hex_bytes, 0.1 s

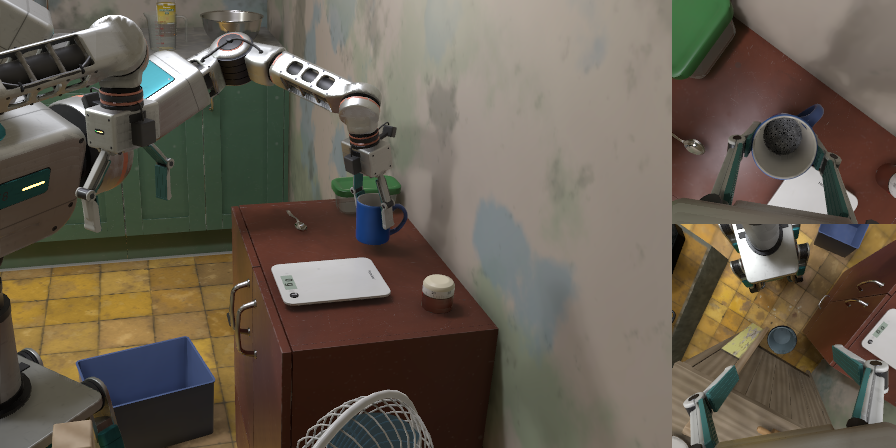R -309 520 1170, 0 100 0, 51 0 86, 144. L 111 707 1637, 17 98 13, 62 0 -79, 77. Camera 796, 1 41 91, 100 -4 0

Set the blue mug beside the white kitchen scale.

8008018008008008000027777E87E17B5806945881
